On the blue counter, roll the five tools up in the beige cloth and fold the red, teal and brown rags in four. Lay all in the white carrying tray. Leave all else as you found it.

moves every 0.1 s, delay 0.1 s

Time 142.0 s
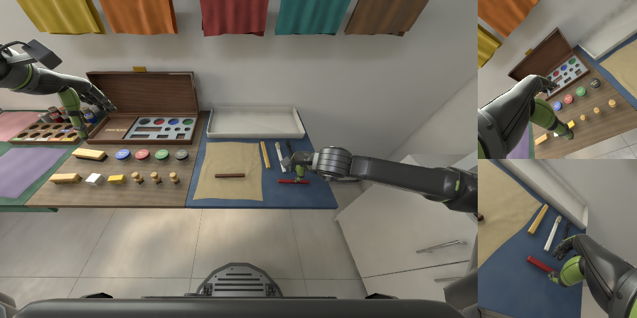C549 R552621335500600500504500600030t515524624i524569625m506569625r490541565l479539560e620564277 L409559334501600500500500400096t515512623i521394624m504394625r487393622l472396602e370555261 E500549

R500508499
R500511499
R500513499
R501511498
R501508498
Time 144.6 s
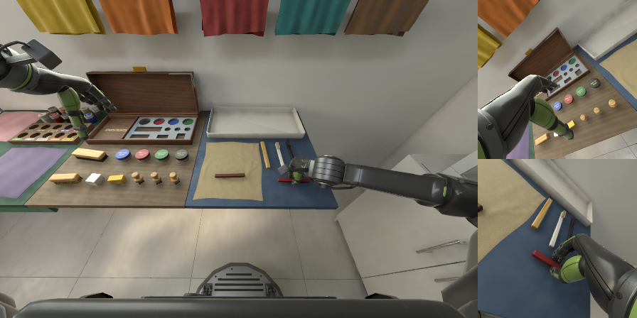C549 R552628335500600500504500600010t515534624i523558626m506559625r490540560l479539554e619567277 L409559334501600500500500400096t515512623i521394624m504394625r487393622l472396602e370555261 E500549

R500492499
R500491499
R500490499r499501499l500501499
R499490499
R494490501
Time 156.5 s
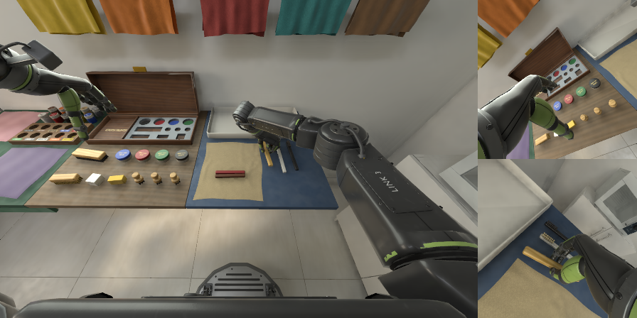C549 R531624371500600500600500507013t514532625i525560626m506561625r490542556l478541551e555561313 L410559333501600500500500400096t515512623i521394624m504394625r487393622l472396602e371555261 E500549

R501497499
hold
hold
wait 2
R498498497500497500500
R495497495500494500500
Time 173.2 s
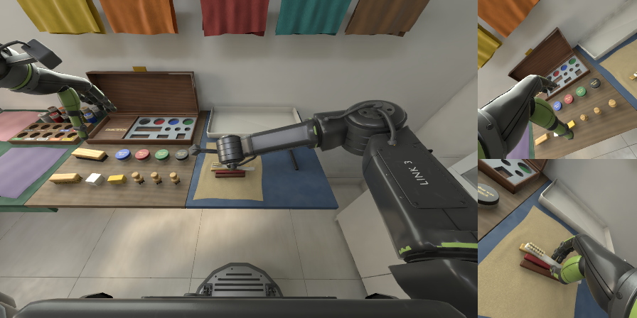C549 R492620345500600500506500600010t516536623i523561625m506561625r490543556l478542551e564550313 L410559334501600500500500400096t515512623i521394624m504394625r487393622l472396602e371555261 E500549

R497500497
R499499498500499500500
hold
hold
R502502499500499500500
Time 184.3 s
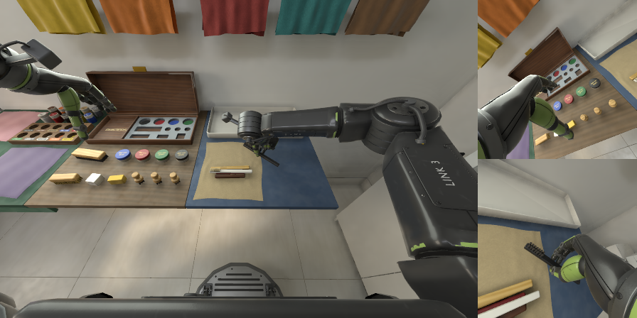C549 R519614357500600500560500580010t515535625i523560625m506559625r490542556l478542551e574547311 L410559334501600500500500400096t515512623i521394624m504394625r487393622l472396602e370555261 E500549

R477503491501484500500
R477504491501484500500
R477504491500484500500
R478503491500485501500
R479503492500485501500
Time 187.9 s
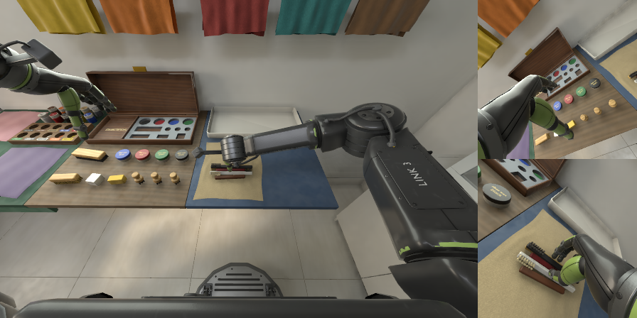C549 R491623348500600500494500600022t515528625i523565625m506565625r490540564l478540557e565551313 L410559334501600500500500400096t515512623i521394624m504394625r487393622l472396602e371555261 E500549

hold
hold
Rl501499501
R501496499 L504501498t500489501i500511501m500512500r500512500l500509504
R501490499 L508505497500501500500
R502485499 L512509497500502500500t500487501i500513500m500512500r500511500l500507503
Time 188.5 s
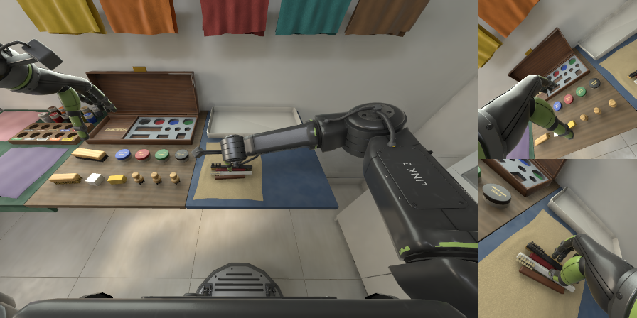C549 R491623348500600500494500600022t515528625i523565625m506565625r490540566l479539559e566551313 L410559333501600500500500400096t515509624i521398625m504397625r488396622l472398604e371555261 E500549

R502484499 L515512496500502500500t500488500i500511500m500512500r500512500l501508503
R504487498500499500500t500498500i500502500m500502500 L517514496500502500500t500488500i500512500m500512500r500512500l501519503
R506491495500498500500 L519516495500503500500t500489500i500512500m500512500r500512500l500519502
R510494491500497500500t500499500 L520517495500503501500t500489500i500512500m500512500r500512500l500513500
R515495487500496500500 L522519495500503500500t500490500i500512500m500512500r500512500
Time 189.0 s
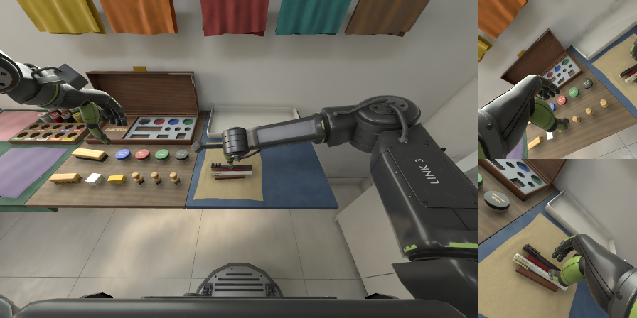C549 R492616347500600500492500600025t515526625i523566625m506567625r490540566l479539560e568547312 L418567332501600500496500400056t515489625i521419625m504418625r488417622l473421609e371558261 E500549

R519497484500495500500 L522519495500504500500t500491500i500510500m500511500r500511500l500506500
R521497482500494500500 L522519494500504500500t500491500i500505500m500505500r500505500
R521497480500494500500 L523520494500503500500t500497500i500503500m500504500r500504500
R520497480500494500500 L523520495501503500500t500496500l500501500
R518498481500495500500 L522521495500504500500t500495498i500504499m500503499
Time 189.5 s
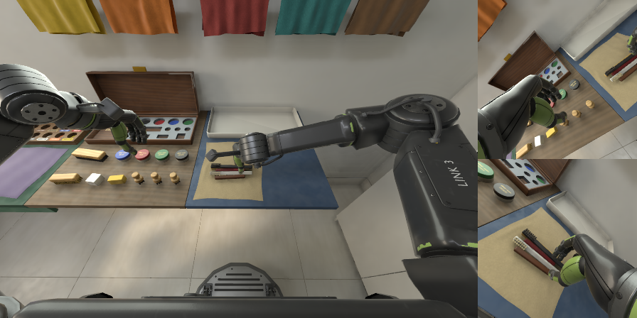C549 R502615339500600500483499598026t515526625i523567625m506567625r490540566l479539560e580545309 L429578330500600500490500400029t515476625i521432625m504431625r488431622l472430609e371561263 E500549

R515499484500495500500 L522521494500504500500t500499500i500501500m500501500
R511500487500496499500 L521519494500503500500t499500500i500499500m500499500
R508500489500497499500 L519518495500503500500t500501500
R506500490499498500500 L518518496500503500500i500499500
R505501491499498500500 L517518495500503500500
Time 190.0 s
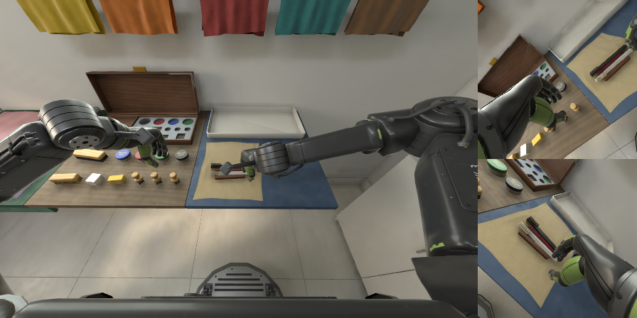C549 R508615331500600501475499597026t515526625i523567625m506567625r490540566l479539560e588544305 L440589328500600500484500401026t515474624i521433625m504433625r488432622l472430609e374567266 E500549

R505503491500498500500 L517518495501503500500t500500501
R505504491500498500500 L517519495500503500500
R505504492500498500500 L518519495500503500500
R504504492500498500500 L518520495500504500500
R504505492 L518520495500504500500
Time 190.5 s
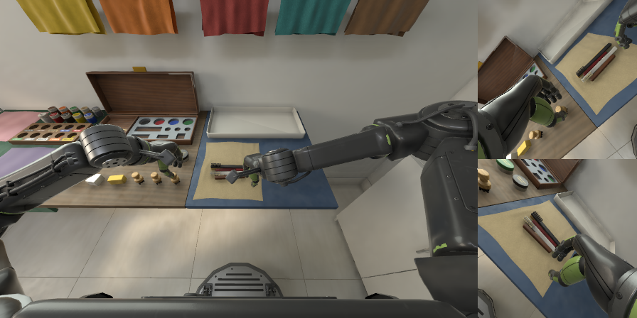C549 R511616327500600500471500596026t515526625i523567625m506567625r490540566l479539560e591545304 L449600326500600500478500402026t515474625i521433625m504432625r488432622l472430609e377573269 E500549

R504505493500499500500 L516519495500503500500
R504505493500498500500 L516519495501503500500
R503505493 L516519495501504500500e507510504
R503505494500499500500 L515518495500504500500
R503505495500499500500 L513516496500503500500
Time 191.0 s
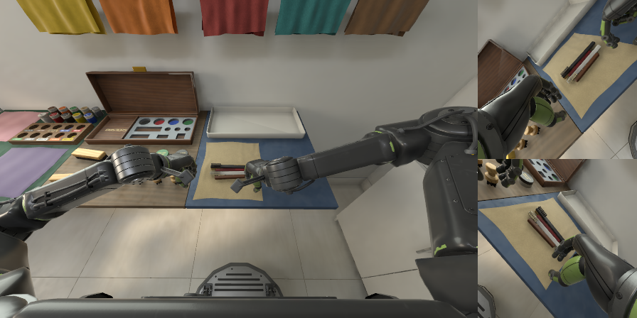C549 R512620323500600500468500595026t515526625i523567625m506567625r490540566l479539560e593547303 L458612323500600500471500404026t515473625i521433625m504432625r488432622l472430609e381580272 E500549

R502504495500498501500 L513515496500502500500
R502503495 L511513497500502500500
R502502496 L509511497500502500500
R502502497 L508509497500502500500
R501501497 L506506497
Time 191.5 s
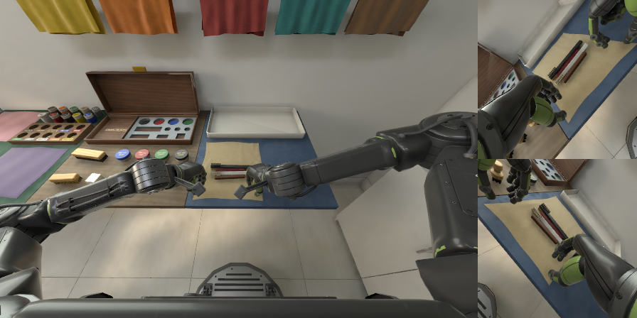C549 R513622321500600500466500594026t515526625i523567625m506567625r490540566l479539560e595549302 L464620322500600500467500406026t515473625i521433625m504432625r488432622l472430609e384585273 E500549

hold
hold
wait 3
L500498499
hold
hold
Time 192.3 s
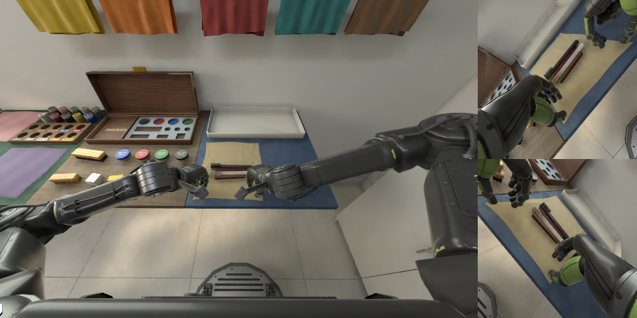C549 R513622321500600500466500594026t515526625i523567625m506567625r490540566l479539560e595549302 L465622322500600500466500406026t515473625i521433625m504432625r488432622l472430609e385587273 E500549

hold
R500502499 L500502499
R500505499 L501505500
R500507500 L501507500
R500507500 L501509500
R500508500 L501510500501500500500
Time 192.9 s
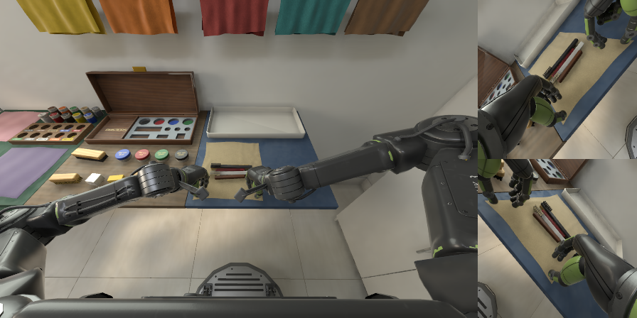C549 R513625321500600500466500594026t515526625i523567625m506567625r490540566l479539560e594551302 L465623322500600500466500406026t515473625i521433625m504432625r488432622l472430609e385587273 E500549

R500508499500499500500 L501509499
R500506499 L501507499
R500504499 L500505499
R500502500 L500505500
Lt501500500
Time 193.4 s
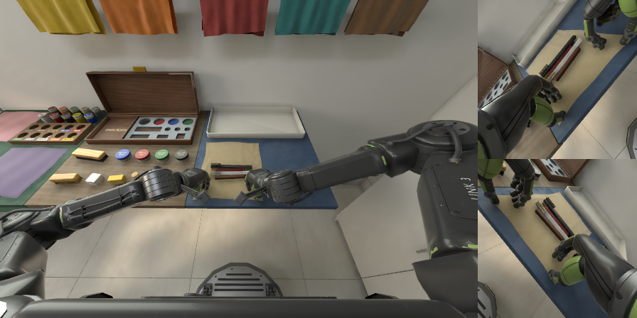C549 R513629321500600500465500594026t515526624i523567625m506567625r490540566l479539560e594554303 L466627322500600501466501406026t514474625i521433625m504432625r488432622l472430609e386589272 E500549

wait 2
Rt501500500
L500504499
L500502499t501499499
Rt501503499m500499499 Lt501494499i500502500m500501500r500505500l500505500
Rt501512497i500496499m500495498r500500499l500500499 Lt502484496i500507498m500504499
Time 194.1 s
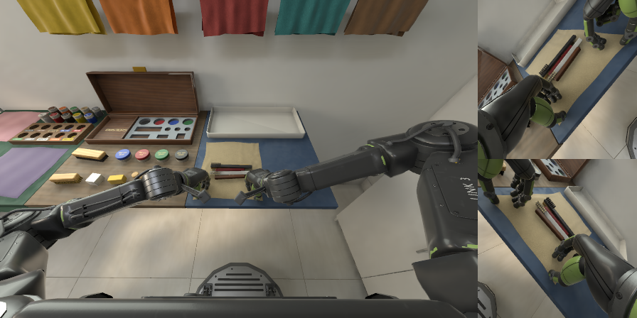C549 R513629321500600500465500594026t515526624i523567625m506567625r490540566l479539560e594554303 L466627323500600500466500406026t515474624i521433625m504432625r488433622l472431609e386589272 E500549

Rt500503500i500500501m500499500r500501500l500501500 Lt503475492i500512497m500506498
Rt501510498i499496499m500496499r500501498l500500499 L499501498t502476491i499513496m500507498r500502500l500502500
Rt502517494i499491497m500491497r500500497l501500497 Lm500505499r500502500l500503500
Rt502523491i499488496m500488496r500500497l501500497 Lt500495499m500503500r500503500l500503500
Rt501515494r500500497 Lt499519507i501494503m500496502r500498500l500498500
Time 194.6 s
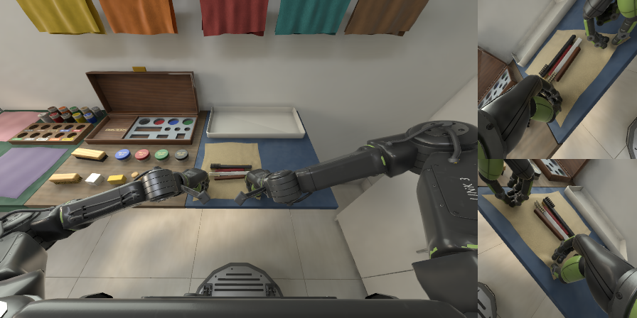C549 R513629321500600500465500594000t517544620i523559623m506558622r490540563l479539557e594554303 L466628322500600500466500406000t516450618i520442623m504441623r488439622l472437609e386589272 E500549

Rt500505499i499495500m500497500r500500497l501500498 Li501493503
Rt501508497i499492498m500495499l500500498 Lt499511505i501498503m500501502r500502500l500501500
Rt501511495i499490497m500493497r500500497l500500498 Lt500497500i500499500m500501500r500505500l500505500
Rt501511495m499493497l500500498 Lt501484495i500506498m500504499r500505500
Rt501508497i499493498m499495498r500501497l500501498 Lt502476491i499511496m500506498r500504500l501505500
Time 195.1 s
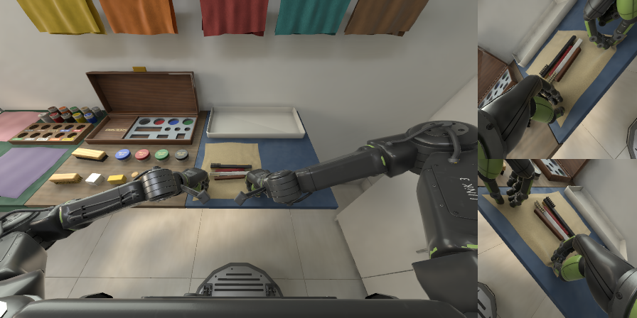C549 R513629321500600500465500594000t517548619i523556623m506555622r490540559l479539554e594554303 L466627323500600501466501406008t515463624i521441625m504440625r488441622l472439609e385589272 E500549

Rt500504499i499497499m500496499l500501498 Lt502484494i500508498
Rt500499501i499497500m500499500 Lt501493497i500505498m500502499
Rt500507497i498493497m500495498r500501499l500501499 Lt500508504i500501501m500501501r500505500l500504500
Rt501511495i498489496m500493497 Lt500507504m500502502r500506500l500505500
Rt501512495r499501499l500501499 Lt500505503i500502501r500506500l500505500
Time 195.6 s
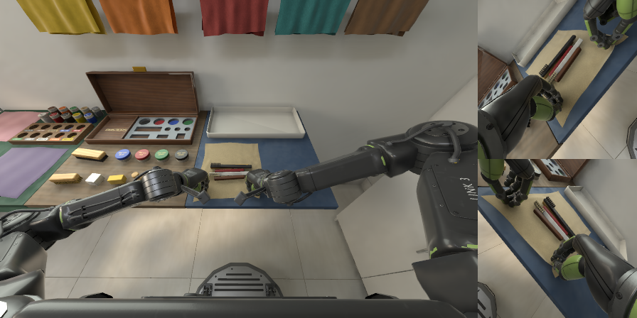C549 R513629321500600500465500594000t517550619i523556624m506553623r490541557l478541551e594554303 L466627323500600501466501406000t515455622i521444625m504444624r487446622l472444609e386589272 E500549

Rt501512494i498489496m500492496r499501499 Lt500499501i500503500m500504500r500506500l500505500
Rt501513494i497488496 Lt500497500i500504500m500505500l500504500
Rm499491496r500501500 Lt500496500i500504500m500505500
R500500499 Lt500496500i500505500m500505500
Rt501514493i498487495m499491495 Lt500496500i500506499
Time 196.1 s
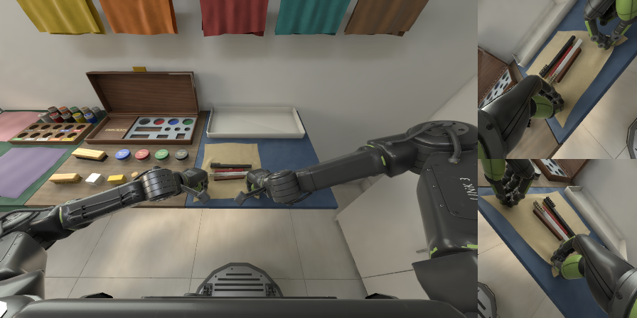C549 R513629321500600500465500594000t517550620i523556625m506552624r490543556l478542551e594554303 L466627323500600501466501406000t515457625i521447626m504450626r487453622l472451609e385589272 E500549

Rm499491495 Lt500496499i500504499m500501499
Lt501484495i499511497m500505498
Rm500496498 Lt503474489i498516493m501508496
Lt504468485i497519492m501510496
Lt504468485
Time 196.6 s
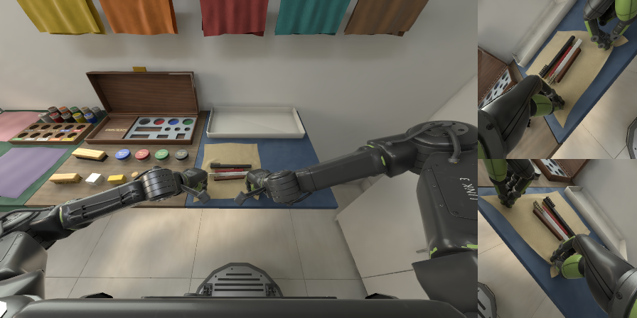C549 R513629321500600500465500594000t517552619i524555625m505546621r490543556l478542551e594554303 L466627322500600500466501406000t514455625i523450625m504453625r487453622l472451609e386589272 E500549

Rt501513493
hold
Lt505471486m502506496
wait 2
L500498498502500500500
L500495498503500500500
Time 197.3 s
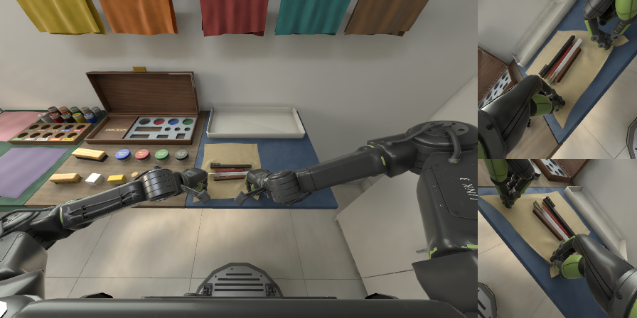C549 R513629321500600500465500594000t517552619i524555625m506546621r490543556l478542551e594554303 L466627322500600501466501406000t514452624i523451625m503455625r487454622l472451609e386589272 E500549

L501493498503500500500
L501493497503500500500t505472487r500499500
Lt503484492i497509496m501500498r499494500l499495501
L500498499501500500500t502506499i498495500m500487501r499483502l498487501
Lt501522500i498483500m500482501r499482501l499479501
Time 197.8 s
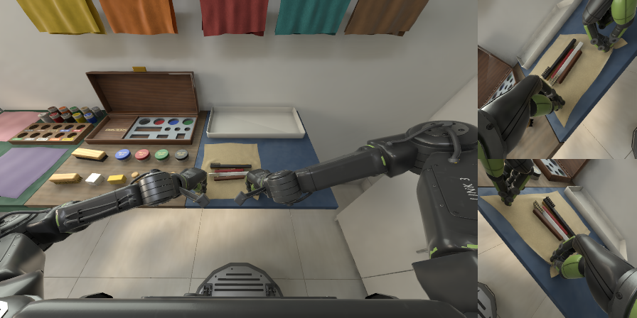C549 R513629321500600500465500594000t517552619i525555625m506546621r490543556l478542551e594554303 L466625322500600505466505406000t514453624i523450626m503453624r487450622l472448610e385589271 E500549

Lt502518501i499482500m499481501r500482500l501484499
Lt501516500m501487500r501491499
Lt500508500i500493499r501496499l501496499
hold
hold
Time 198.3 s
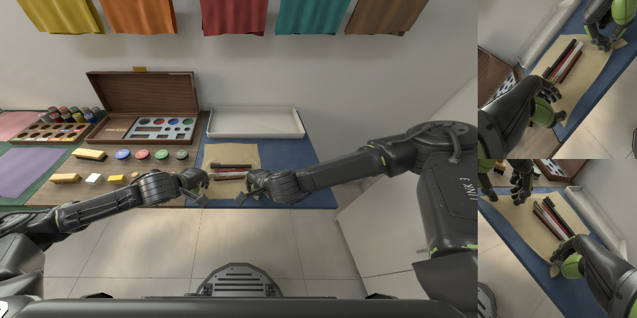C549 R513629321500600500465500594000t517552619i525555625m506546621r490543556l478542551e594554303 L466625322500600506466505406029t515475624i521431625m504431625r487430622l472429609e385589271 E500549

hold
hold
L501501498
L500502497
L500503496
L500504495
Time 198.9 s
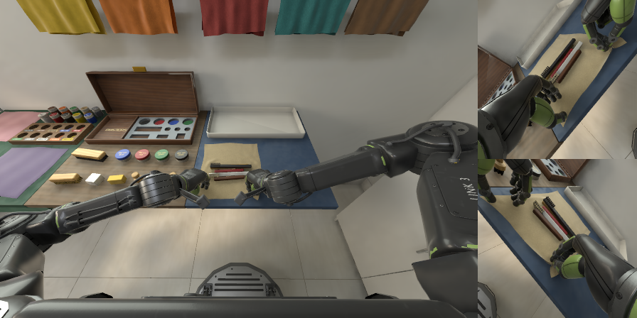C549 R513629321500600500465500594000t517552619i525555625m506546621r490543556l478542551e594554303 L465626321500600506466505406030t515476624i521431625m504431625r487430622l472428609e385589270 E500549

L501504495
L501503496
L500502497
L500502498
hold
Lt502503501
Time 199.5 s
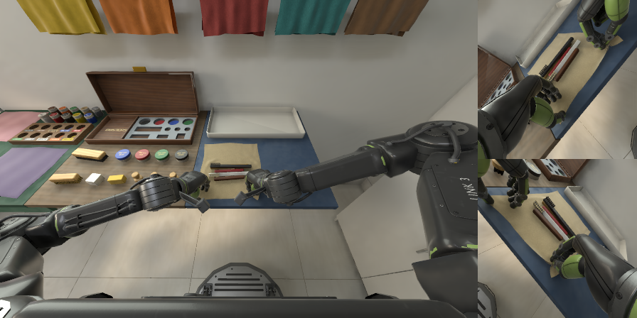C549 R513629321500600500465500594000t517552619i525555625m506546621r490543556l478542551e594554303 L466627320500600506466505406028t514473624i521431625m504431625r487430622l472428609e385590269 E500549

Lt502499501i500504500m500504500r500504500l500504500
Lt502497500i500502500m500501500r500505500l500505500
Lt502488497i500506499m500503499r500505500l500505500
L500503499t503480494i499509497m500505498r500504500l500504500
Lt502482494i499509497
Lt501492498i500504499m500503500r500502500l500502500
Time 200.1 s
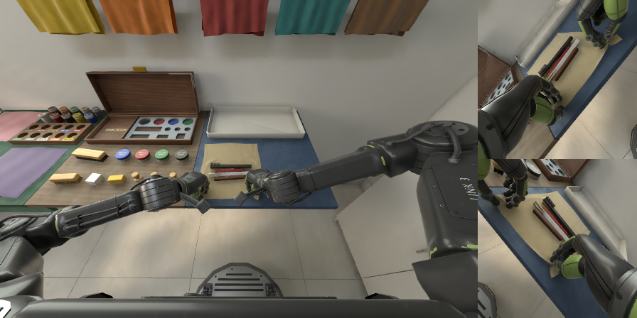C549 R513629321500600500465500594000t517552619i524555625m506546621r490543556l478542551e594554303 L466628320500600505466505406006t516458620i521440623m504436624r487437622l472434609e385590269 E500549

Lt500502502i500500501r500502500l501502500
Lt499507503i500498501m500500501r500502500l501502500
Lt499504502i500500501m500501501r500503500l500503500
Lt500494498i500504499m500503499l500503500
Lt501490496i500506499m500504499r500502500
